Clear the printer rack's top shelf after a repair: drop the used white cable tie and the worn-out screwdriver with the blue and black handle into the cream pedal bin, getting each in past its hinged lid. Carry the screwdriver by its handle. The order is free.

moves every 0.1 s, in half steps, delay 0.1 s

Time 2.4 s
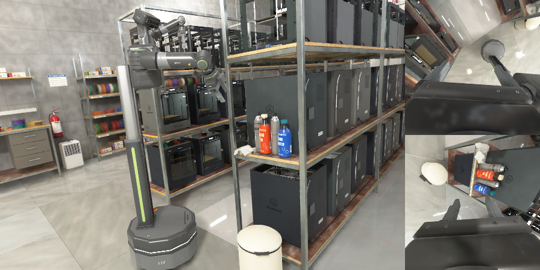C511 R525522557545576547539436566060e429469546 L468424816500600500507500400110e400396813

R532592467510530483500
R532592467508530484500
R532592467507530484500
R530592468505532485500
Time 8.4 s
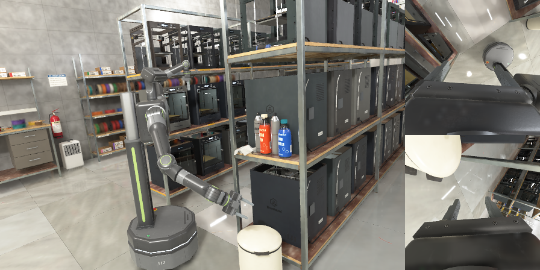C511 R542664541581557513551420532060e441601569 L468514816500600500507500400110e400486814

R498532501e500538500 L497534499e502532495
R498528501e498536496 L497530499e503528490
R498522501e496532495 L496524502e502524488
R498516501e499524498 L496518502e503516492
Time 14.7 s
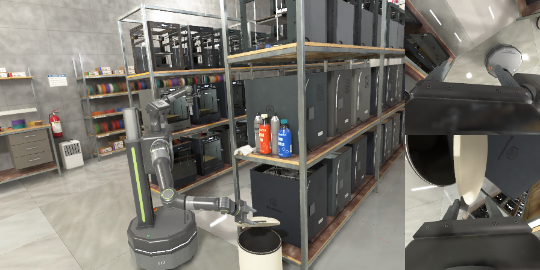C511 R552683562574558533514439578060e440645560 L468567816500600500507500400110e400539813

R500452554489482505500
R502456558488484503500
R503460559488486503500
R501464560488488503500
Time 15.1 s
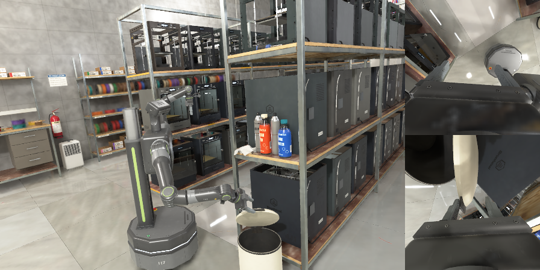C511 R552673574568563537504446584060e441641559 L468567816500600500507500400110e400539813

R501468562488488503500
R502472564487488501500
R503474566487490501500
R502478568488490503500
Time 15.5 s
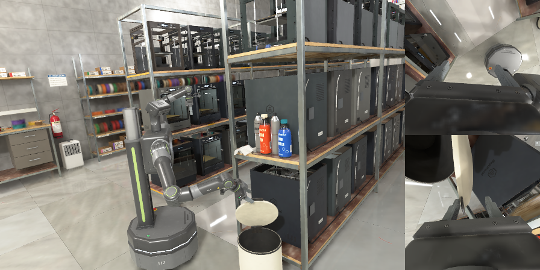C511 R552666588564568536497455589060e446643561 L468567816500600500507500400110e400539813

R502482568490490502500
R501488566490490502500
R503492566490490502500
R503498559490492502500
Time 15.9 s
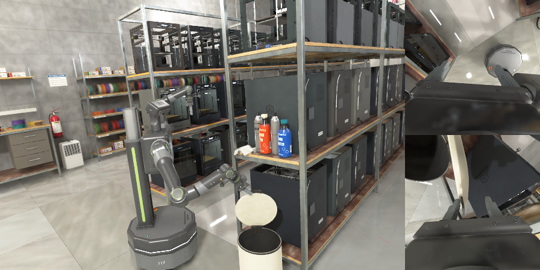C511 R553662603560572534492463593060e454648568 L468567816500600500507500400110e400539813

R503500549492494501500
R501502534496494502500
R499502520498496501500
R499502509
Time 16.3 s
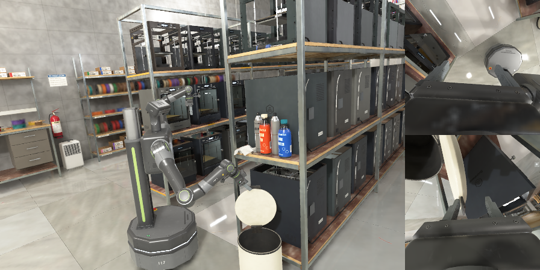C511 R554661614557575533487469594059e460654577 L468567816500600500507500400110e400539813

R499502503
R497502499500500500500
hold
hold
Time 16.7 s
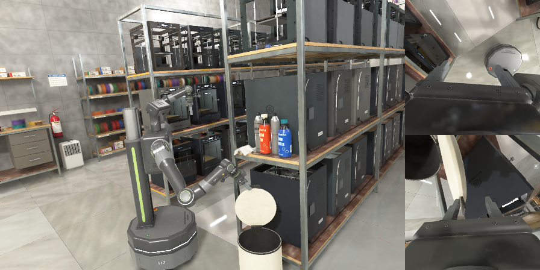C511 R554662615557575532486470594060e461655578 L468567816500600500507500400110e400539813

R499498498 L497496499
R499492498e503494501 L497492499e502492499
R499484498e503486501 L497486499e502484499
R499476498e501478502 L497478499e502478499
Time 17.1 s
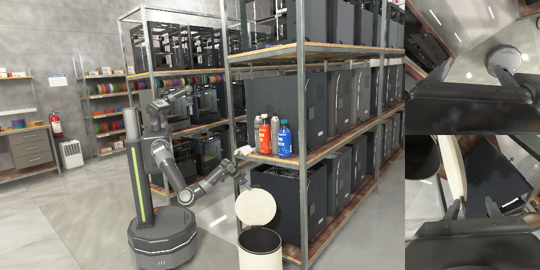C511 R554661615557575533486470594060e461654578 L468566816500600500507500400110e400538813

R500472500e502474504 L497472499e502470499
R500466500e502468504 L497466499e502464499
R497460499e501462502 L498462501e502460499
R497454499e503458501 L498456501e503454497
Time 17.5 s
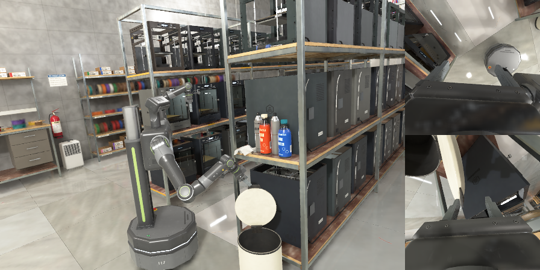C511 R554654615557575533486469594060e461648578 L468559816500600500507500400110e400532813

R497450499e504456500 L497450499e503450492
R500448500e506454500 L497446499e502448488
R500454500e503458503 L497454499e502454495
R497458499e502460504 L497458499e502458499
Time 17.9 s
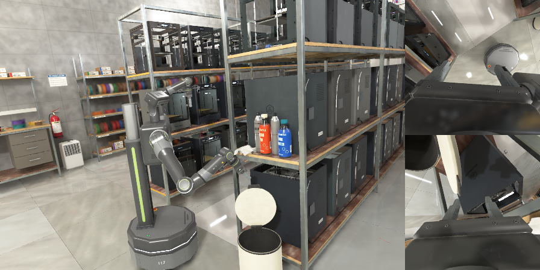C511 R554643615557575533486470594060e462638577 L468548816500600500507500400110e400522811

R497460499e501460502 L498460501e502458499
R498460501e502462504 L497460499e502458499
R498458501e503462503 L497460499e502458499
R497456499e503460501 L497456499e503456497
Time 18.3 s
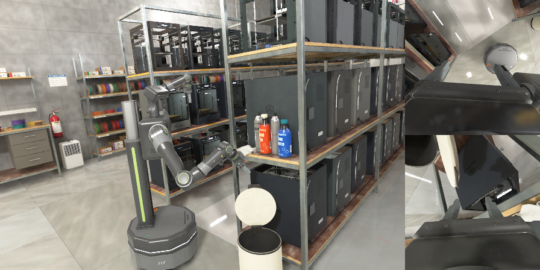C511 R554634615557575533486470594060e461629577 L468539816500600500507500400110e400513812

R499460498e501460502 L497458499e502458499
R499460498e502460504 L497460499e502458499
R498456501e503460503 L498458501e503456497
R498456501e503460503 L498458501e503456497
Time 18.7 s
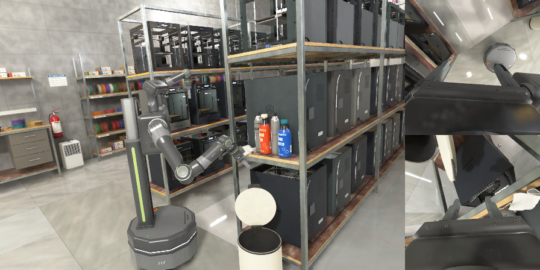C511 R554625615557575533486470594060e461620577 L468530816500600500507500400110e400503812

R497460499e502462504 L497460499e502458499
R497458499e503460503 L497458499e501456497
R500458500e503460503 L497458499e501456497
R499460498e503460503 L497460499e502458499
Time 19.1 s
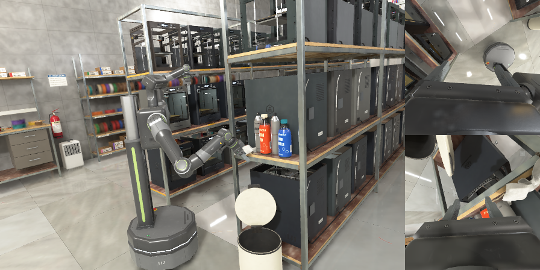C511 R554615615557575533486470594060e461610577 L468520816500600500507500400110e400494811

R497458499e503460501 L497458499e503456497
R497456499e503460503 L496458500e503456497
R498458501e503462503 L496460500e502458499
R498460501e502462504 L497462499e502460499
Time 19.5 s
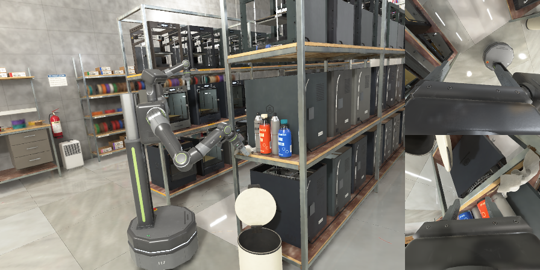C511 R554606615557575533486470594060e461601577 L468511816500600500507500400110e400485811

R498462501e502462504 L497462499e502458499
R499458498e503460503 L497458499e503456497
R499458498e503460503 L497458499e503456497
R497458499e503460503 L497458499e503456497
